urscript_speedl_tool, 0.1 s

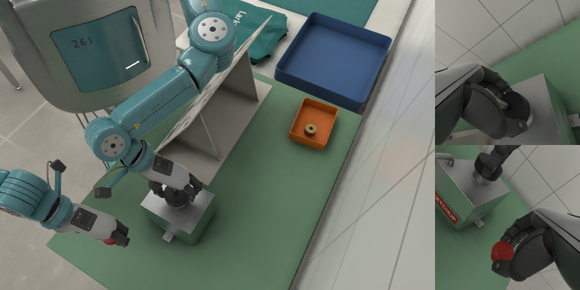R -243 728 209, 0 100 0, 95 0 -30, 31, tips 15 25 124, 23 71 125, 6 71 125. L -98 691 291, 0 100 0, -100 0 9, 45, tips 17 -17 124, 24 -76 125, 6 -77 125. Base. Camera 840, 0 85 52, 100 1 0

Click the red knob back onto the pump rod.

speedl(in_tool([0.000, 0.000, 0.000, 0.00, 0.00, 0.00]), a=5) # right
rq_move(214) # right
set_thumb([0.000, 0.000, 0.000]) # right
set_index([0.000, 0.000, 0.000]) # right
set_middle([0.000, 0.000, 0.000]) # right
speedl(in_tool([-0.005, -0.001, -0.001, 0.00, 0.00, 0.32]), a=5) # left
rq_move(174) # left
set_thumb([0.000, 0.000, 0.000]) # left
set_index([0.000, 0.000, 0.000]) # left
set_middle([0.000, 0.000, 0.000]) # left
set_base([0.000, 0.000, 0.00])
